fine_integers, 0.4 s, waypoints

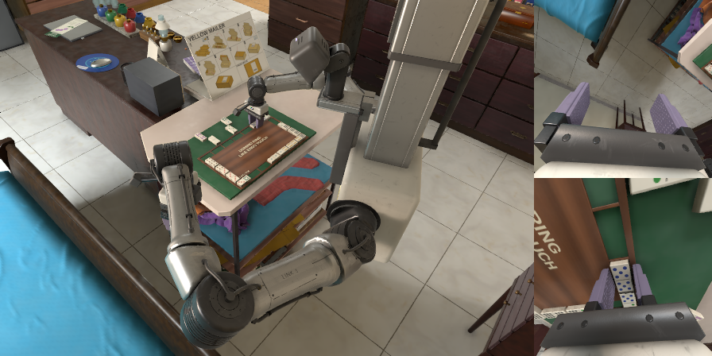R 509 -458 27, 0 0 -100, 92 -40 -1, 31. L 438 281 303, 0 0 -100, 0 -100 0, 94. Base. Camera 90 761 1010, 20 -67 -72, -95 -31 3
50926,-45784,2727,-26214,-17234,43,3081,43781,28129,30310,-31415,8,7,9400,0,0,0

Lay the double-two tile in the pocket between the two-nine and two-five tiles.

51075,-45637,4377,-26432,-16908,15,3587,43776,28124,30323,-31416,7,6,9400,0,-1,1
